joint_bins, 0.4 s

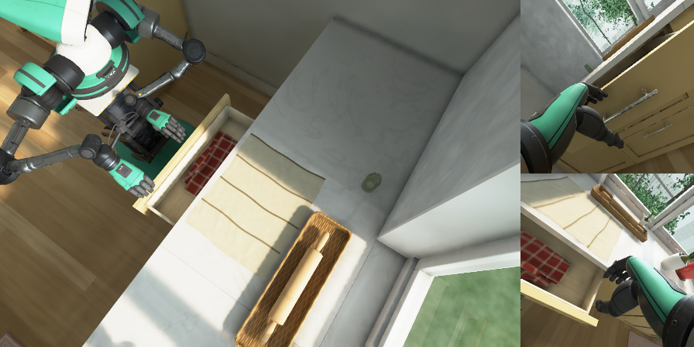R joints 108 73 -86 117 -107 74 -134, 516 -271 1037, 0 1 -100, 100 -1 0, 49, tips 15 15 125, 21 79 126, 4 79 125, -13 80 121, -28 82 109. L joints 77 18 -113 127 -8 -110 110, 386 -29 848, 53 0 -85, -85 -1 -53, 92, tips 15 6 125, 21 -101 126, 4 -100 126, -13 -101 122, -28 -99 105. Torso joints 229. Base. Camera 1081 -349 2082, -21 29 -93, 84 55 -2

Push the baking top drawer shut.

128 128 128 128 128 128 127 130 128 128 128 128 128 128 128 128 128 128 128 128 128 128 128 108 120 106 86 72 133 141 243 128 128 128 128 128 128 128 128 128 128 128 128 128 128 128 128 128 128 128
